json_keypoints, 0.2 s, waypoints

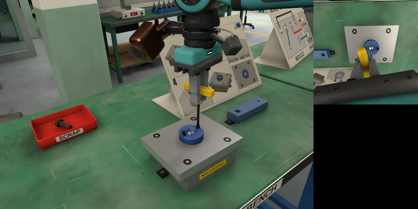R 682 52 173, 0 0 -100, 12 99 0, 15. Camera 457 479 422, 56 -68 -48, -79 -60 -7
{"arm": {"points": [682.5, 51.5, 293.3, 680.3, 34.5, 173.3, 684.6, 69.3, 173.4]}}

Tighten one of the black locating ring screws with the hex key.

{"arm": {"points": [682.2, 50.8, 293.1, 675.7, 43.7, 173.1, 689.0, 58.6, 173.2]}}
